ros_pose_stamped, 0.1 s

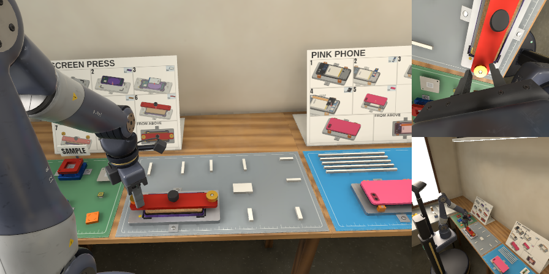R 325 -106 53, -1 0 -100, -92 -39 1, 42. Base. Camera -196 -207 596, 79 -13 -60, -20 -98 -4
pose: {position: {x: 0.3249, y: -0.1057, z: 0.0528}, orientation: {x: 0.834, y: -0.552, z: -0.001, w: 0.004}}
gripper: {position: 0.0421}
base: {forward: 0.0000, left: 0.0000, turn_left: 0.000}

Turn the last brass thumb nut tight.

pose: {position: {x: 0.3231, y: -0.1181, z: 0.0750}, orientation: {x: 0.862, y: -0.506, z: -0.004, w: 0.005}}
base: {forward: 0.0001, left: 0.0000, turn_left: 0.000}
